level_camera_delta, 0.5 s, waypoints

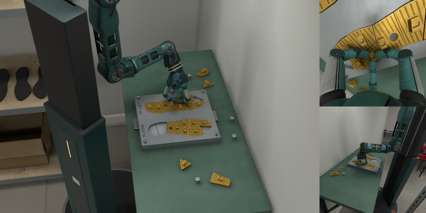R 81 1306 1370, 3 100 -7, -68 8 73, 16, tips 0 -18 137, 13 8 137, -13 8 136. Base. Camera 1339, 0 70 71, 100 0 0

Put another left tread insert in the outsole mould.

R500500501500500500506t500496500i502501500m498501500 B500500500
